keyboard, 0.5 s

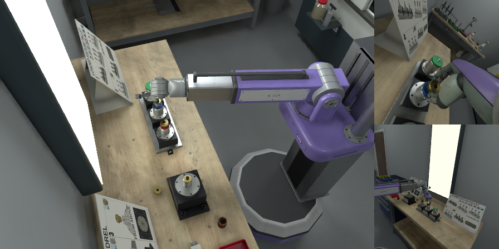R -135 1081 895, -1 100 -1, -14 1 99, 29, tips 16 25 122, 24 68 123, 7 69 123, -8 28 65, -17 31 57. Base. Camera 2092, 0 82 58, 100 0 0

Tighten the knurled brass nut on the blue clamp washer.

> d1 f1 w1 e13 thumb -1 -22 7 index 1 9 1 middle 0 13 4 ring 0 0 2
